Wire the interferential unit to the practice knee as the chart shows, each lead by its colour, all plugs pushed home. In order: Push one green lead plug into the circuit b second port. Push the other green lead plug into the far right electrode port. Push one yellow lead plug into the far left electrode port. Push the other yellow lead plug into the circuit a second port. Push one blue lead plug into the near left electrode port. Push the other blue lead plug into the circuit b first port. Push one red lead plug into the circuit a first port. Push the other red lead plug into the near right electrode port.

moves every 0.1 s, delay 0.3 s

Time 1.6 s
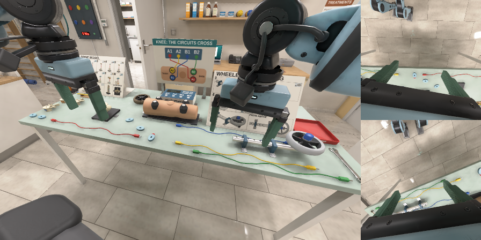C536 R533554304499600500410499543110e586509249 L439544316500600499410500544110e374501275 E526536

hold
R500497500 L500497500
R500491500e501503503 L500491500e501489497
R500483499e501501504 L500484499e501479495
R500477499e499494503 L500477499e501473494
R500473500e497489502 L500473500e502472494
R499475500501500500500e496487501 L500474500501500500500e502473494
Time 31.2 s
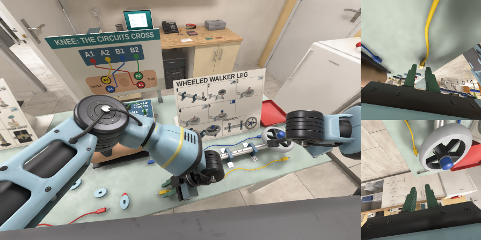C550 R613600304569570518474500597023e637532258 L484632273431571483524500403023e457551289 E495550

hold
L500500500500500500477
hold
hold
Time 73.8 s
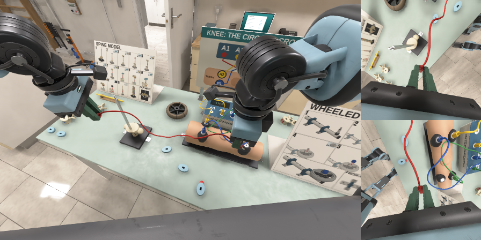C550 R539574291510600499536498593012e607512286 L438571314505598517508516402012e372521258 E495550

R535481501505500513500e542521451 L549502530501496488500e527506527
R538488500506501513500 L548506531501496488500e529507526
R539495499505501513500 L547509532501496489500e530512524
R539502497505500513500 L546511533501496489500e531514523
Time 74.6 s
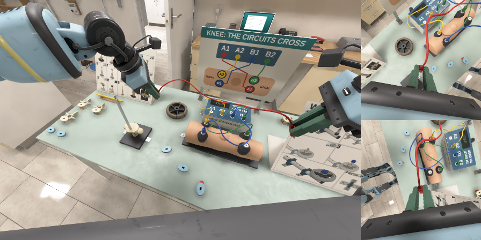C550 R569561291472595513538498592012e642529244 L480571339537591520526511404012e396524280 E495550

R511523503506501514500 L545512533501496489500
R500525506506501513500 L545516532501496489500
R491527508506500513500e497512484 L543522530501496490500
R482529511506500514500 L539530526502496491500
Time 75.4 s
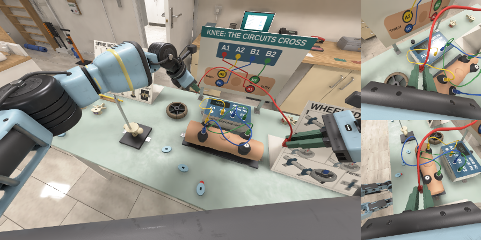C550 R575581295438573528541499591012e645547212 L518586364559576527539502408012e431541292 E495550

R493520503502500504500 L508529505501499498500
R498512501 L501516502
R499505500 L499507500
R499502500 L499502501
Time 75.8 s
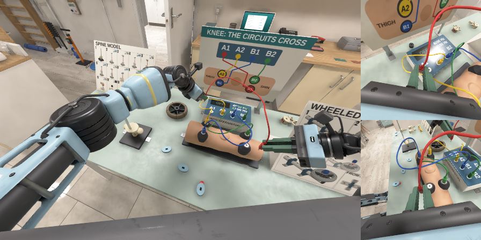C550 R566593299428561533542500591012e646546216 L528602369564570530542500409012e447553291 E495550

hold
L500501500
hold
hold
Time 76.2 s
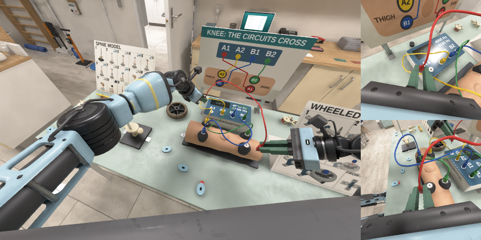C550 R566596299428561533542500591012e646545217 L528605369564570530542500409012e449556290 E495550

hold
hold
R498500505 L505501496
R496500510 L511503491500500499500
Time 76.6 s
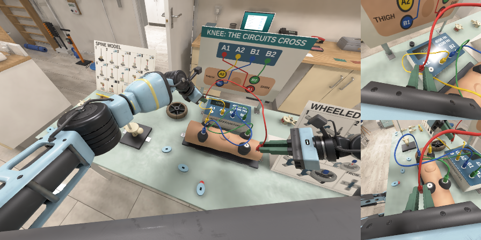C550 R566596299428561533542500591012e646545217 L528606369564570530542500409012e449556290 E495550

R494501515 L517505487
R492502518 L519506485501500499500
R494503516 L517506487
R496505510499500499500 L510508492500499499500
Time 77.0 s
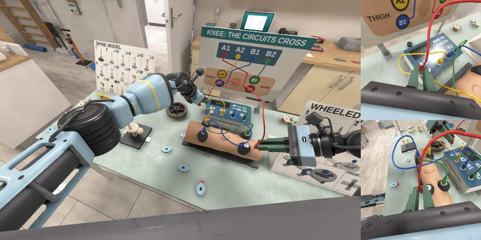C550 R565596302428561533542500591012e646544220 L531607367565570530543500410012e449556290 E495550

R498508505 L506509495
R499509502 L502510498
R500511501 L500511500
R500512500 L500512500
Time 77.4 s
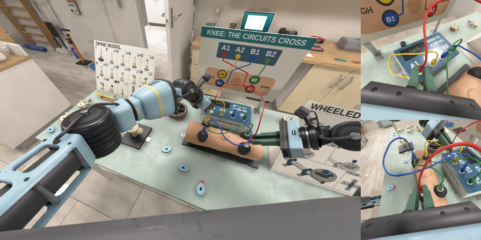C550 R562598308428562532541500591012e646542229 L537610362565569531543500410012e450558289 E495550

R501513500 L500514500
R501515500 L500516500
R501515500 L500516500
R500514501499500499500 L500517501
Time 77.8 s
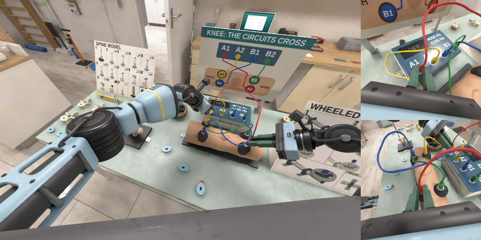C550 R562601308428561532541500591012e645542232 L538613362566568532543500410012e451560289 E495550

R501512500
hold
hold
R500507500 L500508500
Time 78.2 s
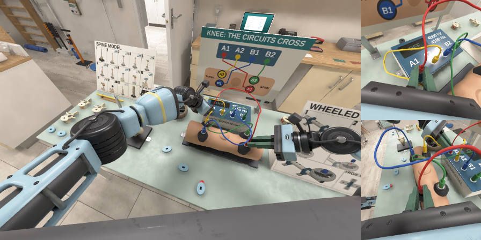C550 R563604309428560534542499591012e645542234 L538615363567567532543500410012e453562289 E495550

R500502500 L499502500
R500500500 L499500499
R500498500 L499499499
L499498499
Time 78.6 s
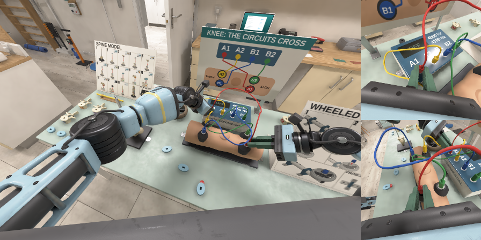C550 R563603308428560534542499591012e645542233 L538615363567567532543500410012e452562289 E495550

hold
hold
hold
R500499499500500500511 L499499499500501500511
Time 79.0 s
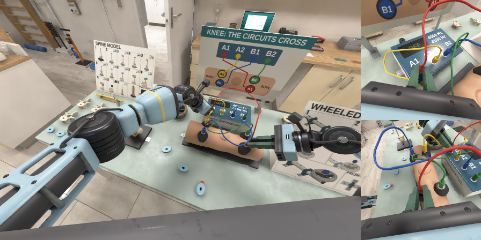C550 R562603307428562532541500591012e645542232 L538615362566569532544500410012e451561288 E495550

hold
L499500499
R502500499500500501506 L498500500500500500506
R507496497 L492492497
R512489494500500500509 L485480496500500500509
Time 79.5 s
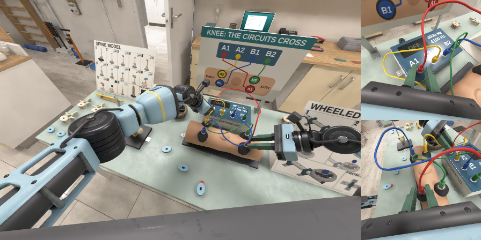C550 R562603308428562532541500591023e645542233 L537615362566569531543500410023e452561288 E495550

R515479492e503500477 L481465502
R516472491500500500509 L481455510500500500508
R516468492 L482450515
R514467494500500500503 L483453515499500500504
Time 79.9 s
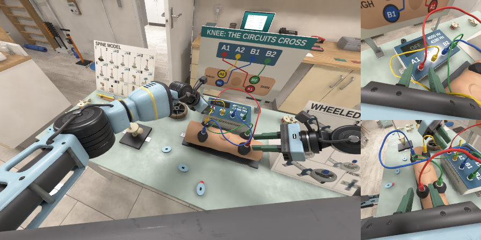C550 R565601306428561533542501591038e646542228 L534611361566569531543500410038e445559290 E495550

R510473496 L487461513
R507482497 L491474509
R504490498 L496487505
R501497500
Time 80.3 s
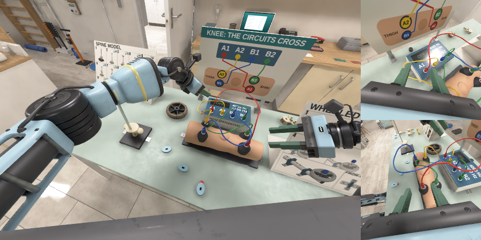C550 R572586303428561533542500591050e646543217 L526589368566568531543500410050e439549292 E495550

hold
L500500500
hold
hold
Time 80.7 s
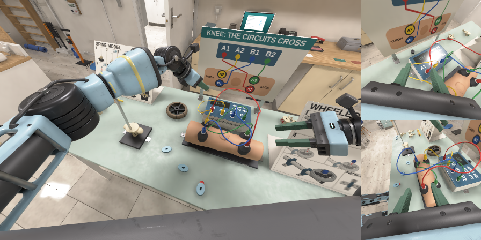C550 R574582303428561533542500591050e646543215 L524584369566569531543499410050e439545292 E495550

hold
hold
hold
hold
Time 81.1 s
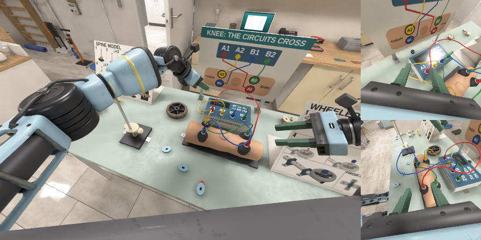C550 R574583303428561533542500591050e646543215 L524584369566569531543499410050e439545292 E495550

hold
hold
hold
hold
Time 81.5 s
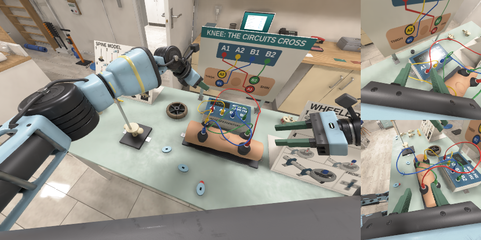C550 R574583303428561533542500591050e646543215 L524584369566569531543500410050e439545292 E495550

done
